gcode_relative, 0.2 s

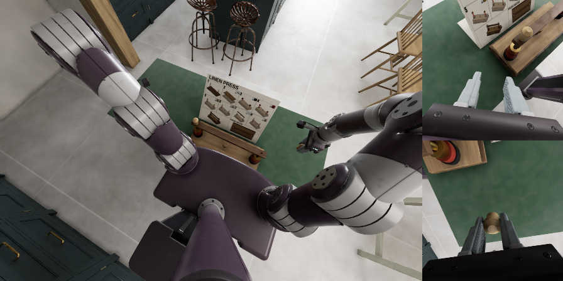R 371 -261 234, 0 -1 -100, 100 0 0, 28. L 236 429 272, 37 -44 -82, -77 -64 0, 42. Base. Camera -9 26 862, 32 16 -93, 45 -89 0

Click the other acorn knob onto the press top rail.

T1 G91 G1 X-21.9 Y34.1 Z9.5 A0.0 B0.0 C0.0 S18.4
